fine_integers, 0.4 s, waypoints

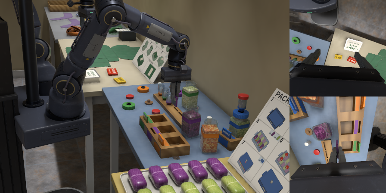R 435 -368 153, 1 0 -100, -98 22 -1, 5. L 328 256 286, 0 0 -100, 0 100 0, 110. Base. Camera -404 -1517 742, 48 79 -39, 86 -51 3
43498,-36761,15268,-19592,24486,-45,473,32791,25609,28563,-1,-31389,-12,11000,0,0,0

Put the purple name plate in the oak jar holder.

34420,-38373,12268,-19743,24410,17,0,32813,25601,28563,-1,-31406,-11,11000,5,-12,8
